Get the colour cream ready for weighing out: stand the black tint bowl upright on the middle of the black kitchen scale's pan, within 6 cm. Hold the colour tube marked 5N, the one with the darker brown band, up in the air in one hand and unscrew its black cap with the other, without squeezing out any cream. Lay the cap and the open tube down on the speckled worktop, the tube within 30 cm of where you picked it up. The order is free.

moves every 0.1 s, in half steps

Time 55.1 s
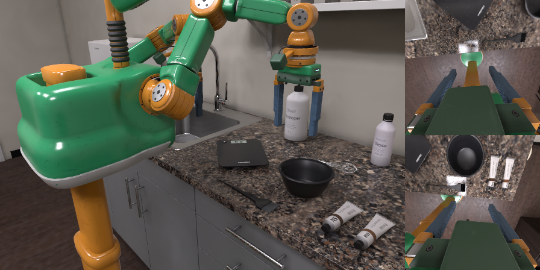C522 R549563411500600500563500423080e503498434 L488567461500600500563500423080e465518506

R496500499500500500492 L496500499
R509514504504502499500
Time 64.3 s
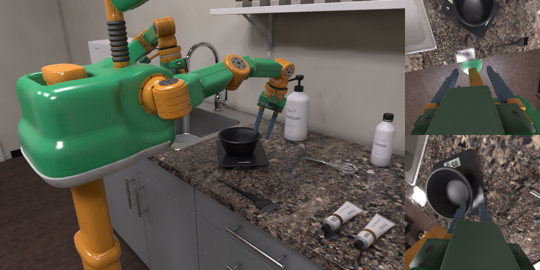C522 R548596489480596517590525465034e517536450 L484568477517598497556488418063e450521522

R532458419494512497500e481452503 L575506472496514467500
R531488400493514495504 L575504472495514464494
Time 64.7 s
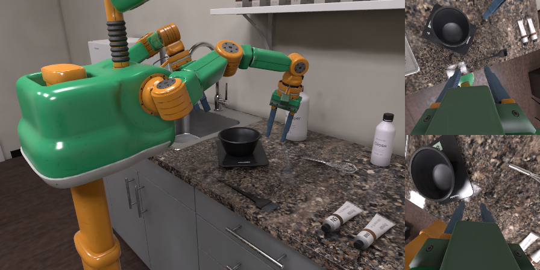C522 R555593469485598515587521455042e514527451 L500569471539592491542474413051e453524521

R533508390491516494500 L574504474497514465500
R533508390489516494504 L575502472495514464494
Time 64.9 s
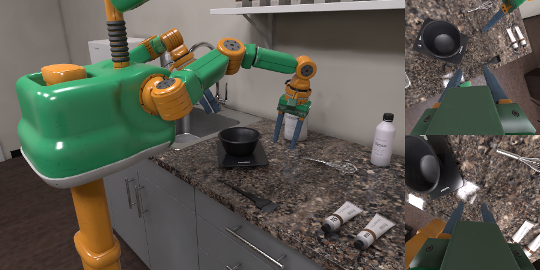C522 R559594458487598514584518449046e515526449 L508569468550586488534468412045e455526521

R533506390489516494500 L573502471494514466500
R533506390489516494504 L570502473496516467494
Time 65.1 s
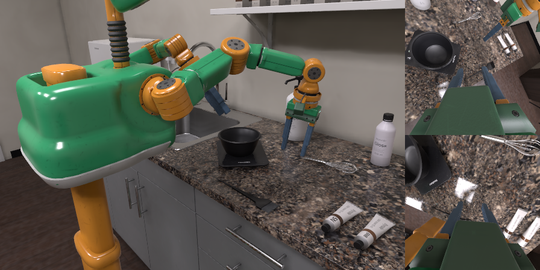C522 R563594446490599512581515444050e518525447 L516570465558580483525463411039e457529520

R531506390489516494500 L570502473497516465500
R531508392489516494504 L568502472495514464495
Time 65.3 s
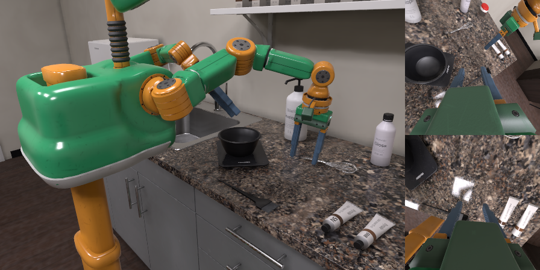C522 R566595435492599509578512439054e521525443 L524570462566572479515459410034e459533520

R531508392491516494500e535504454 L566500474496514467500
R533510392491516492500e536506448 L559500477496512469500
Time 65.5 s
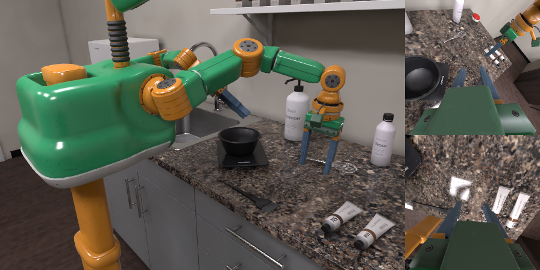C522 R570596424494600507574509434054e525526438 L531570460573563474506457410034e460537519

R532524398489516492500 L536500484497508481500
R528540406489516494500
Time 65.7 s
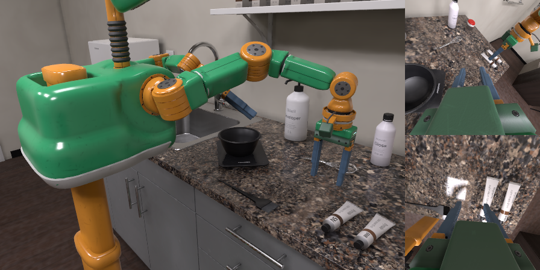C522 R574600413497600504571505429054e529527433 L534570458575559472501456410034e461540518

R521552423491514494500
R515552442491512494503
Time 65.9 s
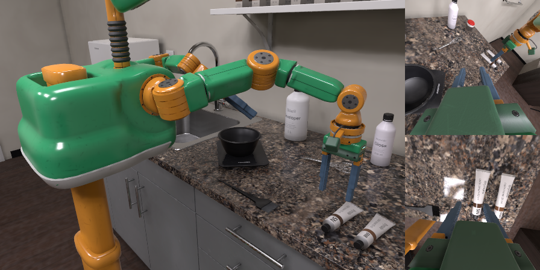C522 R576605406498600502567503426054e532531428 L534570458576559472501456410034e461540519

R508532469
R500512490
